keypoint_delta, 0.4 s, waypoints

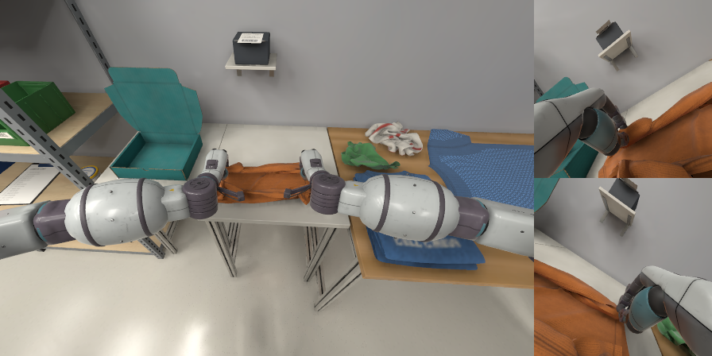R 142 537 521, 2 86 50, 4 -50 86, 0, tips 21 57 149, 30 67 154, 6 69 153. L -161 529 521, -4 83 56, 5 56 -83, 0, tips 22 -52 151, 29 -71 155, 5 -67 153. Base. Head 0 48. Camera 584, 0 74 67, 100 0 0

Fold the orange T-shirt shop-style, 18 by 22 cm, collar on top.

R502507492499499505499498505t503516493i499486494m500495498 L500507491499502499499496506t503479491i501519493m501505498 B500500500
